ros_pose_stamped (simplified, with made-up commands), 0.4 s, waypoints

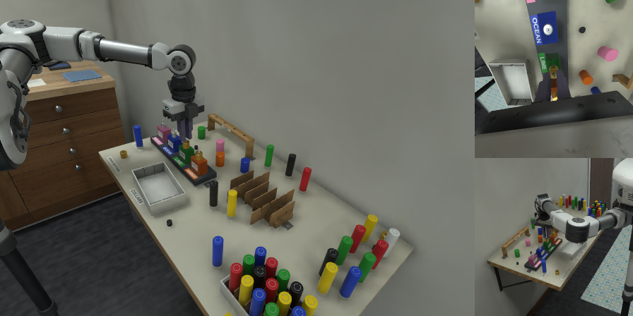R 620 217 108, 0 -1 -100, 94 34 0, 12. Base. Camera 433 -481 521, 39 73 -56, 90 -43 7
pose: {position: {x: 0.6199, y: 0.2170, z: 0.1076}, orientation: {x: 0.573, y: 0.820, z: -0.002, w: 0.002}}
gripper: {position: 0.0121}
base: {forward: 0.0000, left: 0.0000, turn_left: 0.000}

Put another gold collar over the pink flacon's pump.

pose: {position: {x: 0.6187, y: 0.2156, z: 0.1410}, orientation: {x: 0.573, y: 0.820, z: -0.001, w: 0.002}}
base: {forward: 0.0000, left: -0.0001, turn_left: 0.000}
